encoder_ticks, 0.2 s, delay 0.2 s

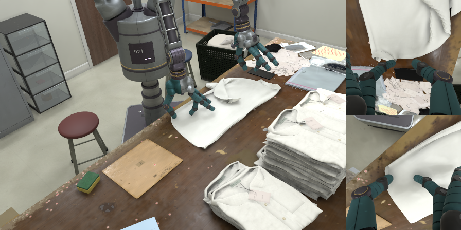R joints -49 81 -23 91 21 23 -77, 560 223 790, 1 1 -100, -16 99 1, 69, tips 0 -50 232, 37 161 210, 0 47 234, -37 161 210. L joints 55 32 -17 131 -31 -17 3, 257 658 863, 20 17 -97, -74 -62 -26, 53, tips 0 42 232, 37 -164 207, 0 -39 235, -37 -164 207. Torso joints 228. Camera 1999 247 1851, -80 -4 -60, 2 99 -10
1492,2964,1785,3089,2282,2311,1173,69,0,-50,232,37,161,210,0,47,234,-37,161,210,2679,2416,1854,3541,1690,1851,2082,53,0,42,232,37,-164,207,0,-39,235,-37,-164,207,228

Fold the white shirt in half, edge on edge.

1498,2968,1791,3087,2280,2304,1167,66,0,-48,232,37,164,207,0,45,234,-37,164,207,2679,2417,1854,3540,1690,1852,2083,53,0,43,232,37,-163,206,0,-39,235,-37,-165,206,228
